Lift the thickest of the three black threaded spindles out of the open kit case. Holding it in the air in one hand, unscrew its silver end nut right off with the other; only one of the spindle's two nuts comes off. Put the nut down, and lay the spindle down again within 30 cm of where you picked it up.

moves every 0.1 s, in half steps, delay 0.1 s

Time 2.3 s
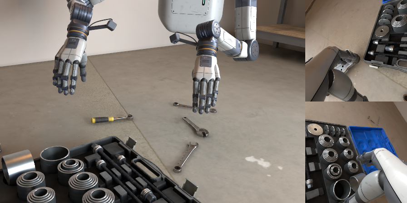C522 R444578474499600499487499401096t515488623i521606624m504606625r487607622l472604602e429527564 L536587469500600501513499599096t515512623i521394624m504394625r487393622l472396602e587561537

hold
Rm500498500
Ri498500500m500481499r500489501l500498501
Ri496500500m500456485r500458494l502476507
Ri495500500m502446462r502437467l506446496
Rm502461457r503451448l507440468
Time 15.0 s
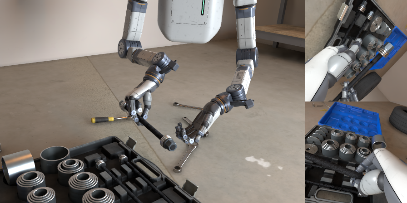C522 R497606476508590458410489458000t515543623i517553624m507544563r490543556l478541551e479571563 L524600463411472465519406528000t564405579i523419605m505416612r487422606l469431591e593570549

R564468513496512502500e543504473 L486498498514486520500e494502502
R554474511498510500500 L488498498512488518500e494500502
R542478509498510500500 L492498498508490514500e494500502
R530482507 L494498498506492510500e496502502
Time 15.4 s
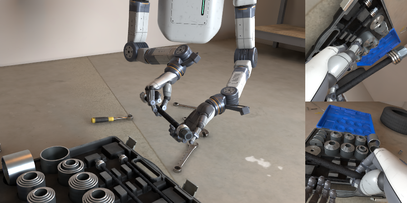C522 R510600479503590456407487467000t515543623i517553624m507544563r490543556l478541551e489571559 L522599462419463454530407522000t564405579i523419605m505416612r487422606l469431591e592571549

R522488504498504500500 L496498498504496506500
R510492502
R504494500498500500500 L500500500
L500500500500500500500
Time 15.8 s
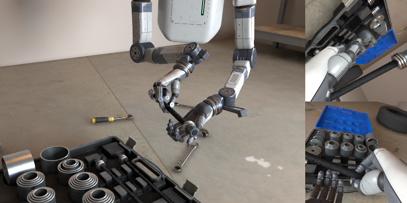C522 R513599479501590456406486470000t515543623i517553624m507544563r490543556l478541551e492571558 L521599462422461451533408520000t564405579i523419605m505416612r487422606l469431591e592571549

hold
L498498500
L490492494e508498488
L478482488e508496478
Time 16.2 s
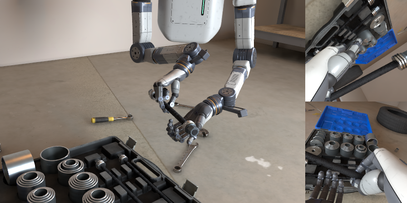C522 R513599479501590455406486469000t515543623i517553624m507544563r490543556l478541551e491571558 L521599462422461450533408520000t564405579i523419605m505416612r487422606l469431591e592571548

L466472481e503496472
L460464477
L464462479
L470462483498498500500
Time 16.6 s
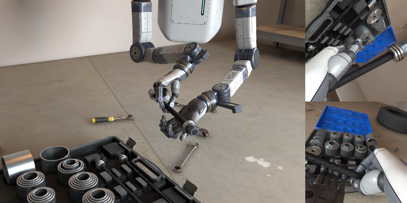C522 R513599479501590455406486469000t515543623i517553624m507544563r490543556l478541551e491571558 L513592457422461450533408520000t564405579i523419605m505416612r487422606l469431591e592570541

L480470490
L490480494500500500500
Rt504527486i506472484m500501499l500501500 Lt499499500
L498492498t500500501
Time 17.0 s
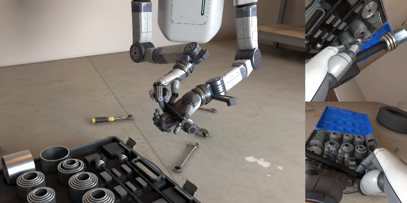C522 R513598479501589455406486470000t515544622i517553624m507544563r490543556l478541551e491571558 L510587455422461450532408521000t564404579i523419605m505416612r487422606l469431591e592570539

Rt504528485
Rr499501500
Li500513493m500514492r501513492l501511493
hold
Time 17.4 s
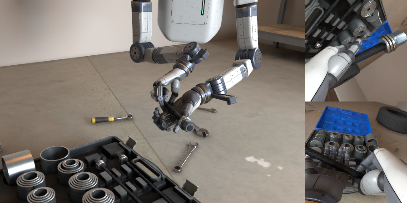C522 R513598479501589455406486470000t515544622i517553624m507545562r490543556l478542551e491571558 L510586456422461451533408522000t564404580i523420605m505417611r487422606l469432591e592569539

Li499512492m500513491r500513492l501510493
Li499510491m500511490r500511490l501508492
Li500509491m500510490r500509490l501507491
Li500508490m500509489r500508489l501505491
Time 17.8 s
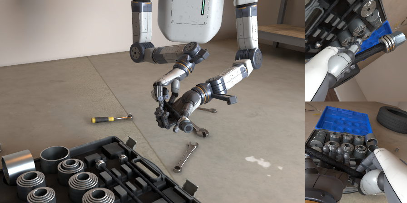C522 R513598479501589455406486470000t515544622i517553624m507545562r489543556l478542551e491571558 L510586456422461451533408522000t564404580i522438592m505436597r488441592l470447580e592569539

Li500506490m500507489r500506489l500504491
Li500506490m500506488r501506489l500500501
Li500500501m500507488r500506489l500498504
Rt505528485 Lm500506488r500506488
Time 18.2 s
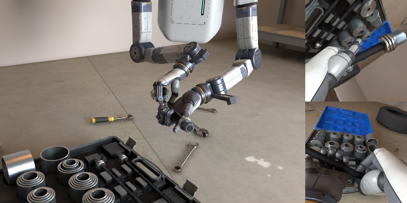C522 R513598479501589455406486470000t514544622i517553624m507545562r489544556l478542551e491571558 L510586456422461451533408522000t564404580i522446581m505446582r488449578l471450574e593569539

Li500500499m500503495r500503495l500500499
Li500501499m501500500r500499500l500501499
Lt498499499i500501498m500500499r500499500l500501499
Lt496498499i500501498m500500499l500501499
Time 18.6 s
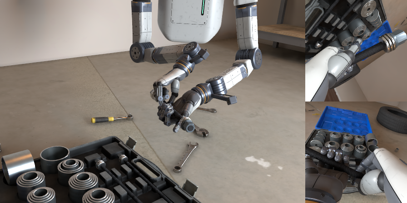C522 R513598479501589455406486470000t515544622i517553624m507545562r489544556l478542551e491571558 L510586456422461451533408522000t564404580i522445583m505450576r488453571l471450575e593569539

Lt495498499m500500498l500501498
Lt495498499i500501497m500500498r500500499
Lt495498499i500501497r500500499l500501498
Lm500500497r500500498
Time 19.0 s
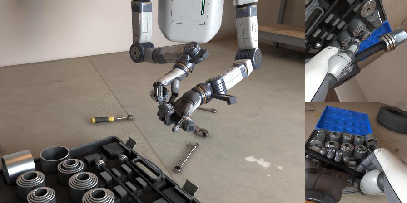C522 R513598479501589455406486469000t515544622i517553624m507545562r489544556l478542551e491571558 L510586456422461451533408522000t558402579i522446581m505450574r488453569l471451573e593569539

Lt497499499i500501497r500500498
Li500501497m500500497r500500498l500501499
Lm500500497r500500498
R500496500 Lt501500501i500501497r500500498
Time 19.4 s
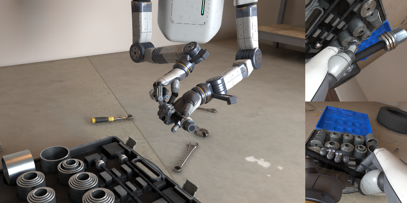C522 R513598479501589455406486469000t514544622i517553624m507545562r489544556l478542551e491571558 L510586456422461452533408522000t555401578i522447579m505451572r488453567l471452571e593569539

Lt504501501m500500497r500500498l500501499
Lt507502502i500501497r500500498
Lt508503502m500500497r500500498
R500502500t504524488i505476487 Li500501497m500500497r500500498l500500499
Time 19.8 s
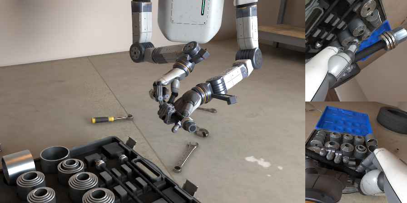C522 R513598479501590456406486469000t514544622i517553624m507545562r489544556l478542551e491571558 L510586456422461451532408522000t561402579i522448578m505452571r488453566l471453570e593569539

Rt502511496i502489496 Lr500500498
Rt500499500i500501500 Li500501497m500500497r500500498
R502500500500500500500t500497499i500504500 Lr500500498l500500499
Rt500495499i499505500 Li500501497m500500497r500500498
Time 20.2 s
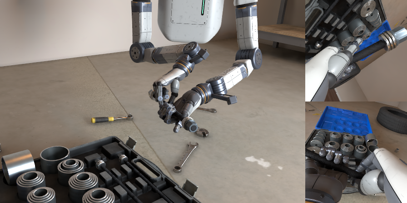C522 R513598479501589455406486469000t514542623i517555624m507545562r489544556l478542551e491571558 L510586456422460452532408523000t565404579i522449577m505452570r488454565l471452570e593569539

Rt501483501i499516501m500499504r500498503l501498502 Lr500500498
Rt501478502i499521501r500499505l500499503 Li500501497m500500497r500500498l500500499
Rt500482502i499515501m500499508r501497508l501498505
Rt500490501m500499507r500499507l500499504 Li500501497m500500497r500500498
